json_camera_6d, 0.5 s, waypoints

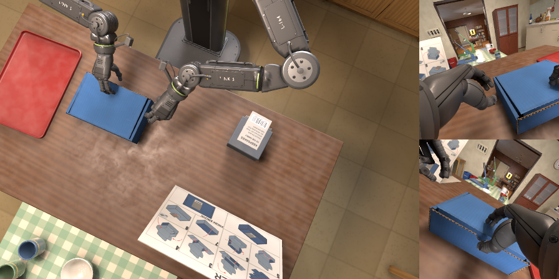R -320 -186 981, 14 44 89, -39 85 -35, 43, tips 12 11 105, 20 67 105, 5 67 105, -8 34 55, -18 33 50. L -189 -94 934, -55 8 83, 36 -88 32, 17, tips 12 -28 102, 19 -57 104, 5 -58 103, -8 -34 55, -18 -32 50. Base. Camera 1047, 1 -13 -99
{"right": {"position": [-0.320, -0.186, 0.981], "rotation": [0.911, 0.297, -0.288, -0.389, 0.850, -0.355], "gripper": 0.043, "thumb": [0.012, 0.011, 0.105], "index": [0.020, 0.067, 0.105], "middle": [0.005, 0.067, 0.105], "ring": [-0.008, 0.034, 0.055], "little": [-0.018, 0.033, 0.050]}, "left": {"position": [-0.189, -0.094, 0.934], "rotation": [-0.758, -0.471, -0.452, 0.355, -0.878, 0.320], "gripper": 0.017, "thumb": [0.012, -0.028, 0.102], "index": [0.019, -0.057, 0.104], "middle": [0.005, -0.058, 0.103], "ring": [-0.008, -0.034, 0.055], "little": [-0.018, -0.032, 0.050]}, "base": [0.000, 0.000, 0.000]}

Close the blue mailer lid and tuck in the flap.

{"right": {"position": [-0.319, -0.186, 0.991], "rotation": [0.909, 0.304, -0.286, -0.391, 0.860, -0.327], "gripper": 0.043, "thumb": [0.012, 0.011, 0.105], "index": [0.020, 0.067, 0.105], "middle": [0.004, 0.065, 0.105], "ring": [-0.008, 0.034, 0.055], "little": [-0.018, 0.033, 0.050]}, "left": {"position": [-0.103, -0.090, 0.909], "rotation": [-0.724, -0.626, -0.290, 0.325, -0.680, 0.658], "gripper": 0.022, "thumb": [0.013, -0.022, 0.105], "index": [0.019, -0.057, 0.106], "middle": [0.005, -0.056, 0.105], "ring": [-0.008, -0.034, 0.056], "little": [-0.018, -0.032, 0.050]}, "base": [0.000, 0.000, 0.000]}
